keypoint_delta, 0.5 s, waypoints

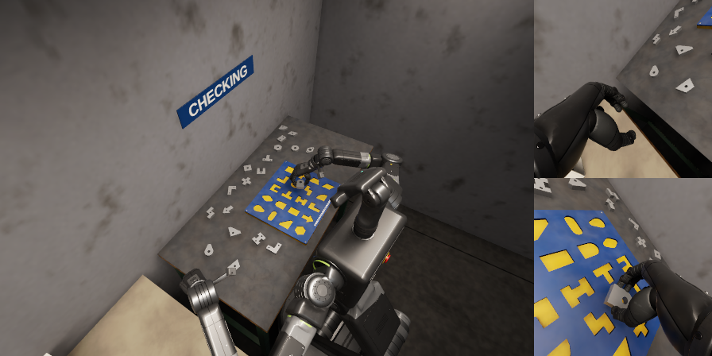R 139 1127 925, 1 100 0, -99 1 12, 33, tips 15 22 124, 24 69 126, 6 69 125, -10 43 56, -22 42 51. L -250 983 348, 0 100 0, 63 0 -78, 44, tips 15 -17 124, 24 -76 125, 7 -76 125, -10 -40 66, -21 -39 59. Base. Camera 2050, -2 76 65, 100 3 0

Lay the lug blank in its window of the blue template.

R434504438478500528521499474t502525494i498488497m500488496r500499500l500500500 L500500500496500504502500497t500501500m500500500r500500500l500500500
